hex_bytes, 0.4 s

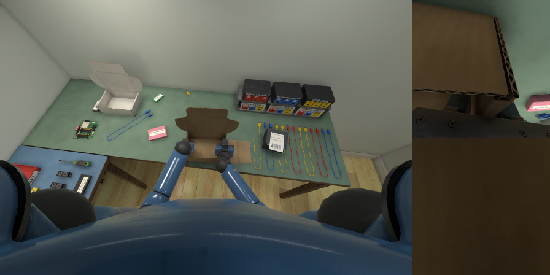R 113 831 419, 15 54 83, -99 4 15, 7. L -121 858 405, -6 87 49, -99 -10 5, 36. Base. Head 0 62. Camera 881, 0 88 47, 100 0 0

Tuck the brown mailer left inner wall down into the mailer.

800800800800800800FFF7D17D67CB8C77C2795A04800800800800800
